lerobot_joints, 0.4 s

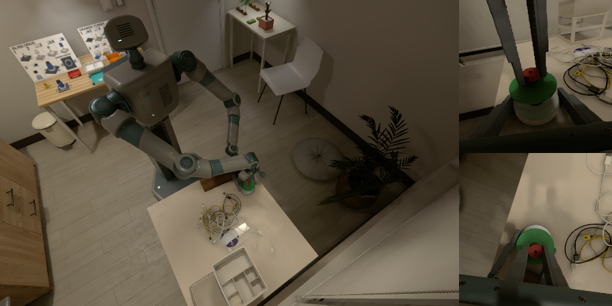R joints 68 -6 -95 53 74 -75 -113, 649 103 82, 0 0 -100, -10 -99 0, 29. L joints 25 33 -68 90 -32 -29 -100, 645 105 20, 81 -39 -44, -43 -90 0, 99. Torso joints 824. Base. Camera 956 -408 1290, -37 42 -83, 77 64 -2
{"right_j1.pos": 68.3, "right_j2.pos": -5.5, "right_j3.pos": -95.0, "right_j4.pos": 52.7, "right_j5.pos": 73.9, "right_j6.pos": -74.8, "right_j7.pos": -112.6, "right_grip.pos": 22, "left_j1.pos": 24.6, "left_j2.pos": 33.1, "left_j3.pos": -68.3, "left_j4.pos": 90.2, "left_j5.pos": -31.7, "left_j6.pos": -28.6, "left_j7.pos": -100.3, "left_grip.pos": 77, "t1.pos": 823.8, "forward.pos": 0.0, "left.pos": 0.0, "turn_left.pos": 0.0}

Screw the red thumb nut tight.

{"right_j1.pos": 66.6, "right_j2.pos": -5.7, "right_j3.pos": -91.4, "right_j4.pos": 52.3, "right_j5.pos": 70.4, "right_j6.pos": -76.8, "right_j7.pos": -53.8, "right_grip.pos": 0, "left_j1.pos": 24.6, "left_j2.pos": 33.1, "left_j3.pos": -68.3, "left_j4.pos": 90.2, "left_j5.pos": -31.6, "left_j6.pos": -28.6, "left_j7.pos": -100.2, "left_grip.pos": 69, "t1.pos": 824.0, "forward.pos": 0.0, "left.pos": 0.1, "turn_left.pos": 0.0}
